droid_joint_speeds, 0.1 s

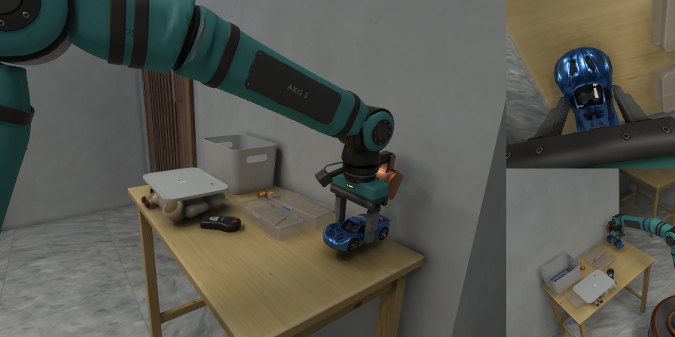R joints 64 16 96 4 64 -6, 402 -674 59, 8 -4 -100, 86 51 5, 69. Base. Camera -204 -440 370, 96 -2 -28, -2 -100 1

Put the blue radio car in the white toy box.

[-0.26, -0.09, -0.10, -0.06, 0.16, 0.75, 0.49, 0.000, 0.000, 0.00]
